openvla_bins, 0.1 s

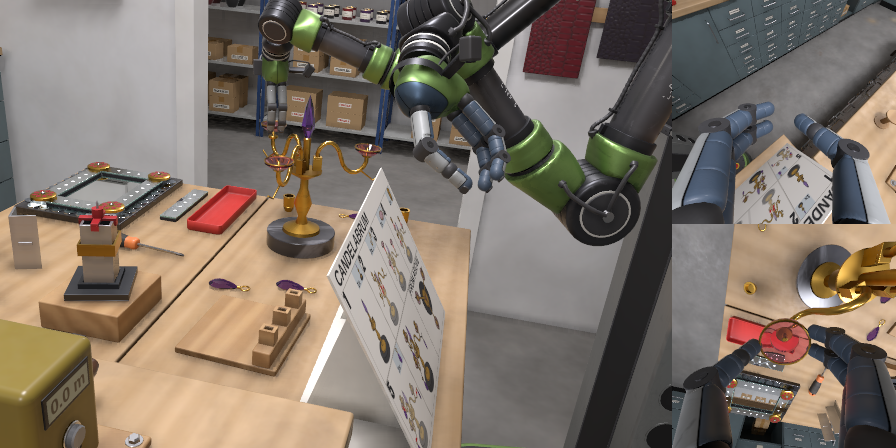R -137 -227 1397, -6 92 38, 21 39 -90, 50, tips 0 -34 145, 12 34 147, -12 33 146. L 151 -53 687, 38 87 -31, -84 18 -52, 22, tips 0 20 146, 12 -19 147, -12 -19 147. Base. Camera 602, 9 -91 -39

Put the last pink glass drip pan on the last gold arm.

128 130 129 128 128 128 72 128 128 128 128 128 128 128 128 128 128 128 128 128 128 128 45 128 128 128 128 128 128 128 128 128 128 128 128
